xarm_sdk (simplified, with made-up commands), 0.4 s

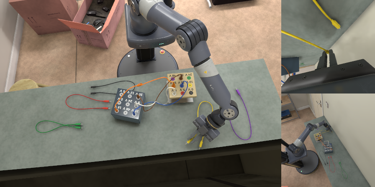R 721 159 73, 40 -64 -66, 85 52 1, 10. Base. Camera 811 -22 968, -36 -4 -93, 9 99 -8
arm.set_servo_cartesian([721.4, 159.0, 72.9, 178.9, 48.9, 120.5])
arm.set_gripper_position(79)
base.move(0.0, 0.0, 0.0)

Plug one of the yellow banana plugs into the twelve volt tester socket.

arm.set_servo_cartesian([690.7, 127.8, 179.7, 180.2, 31.5, 109.3])
arm.set_gripper_position(1)
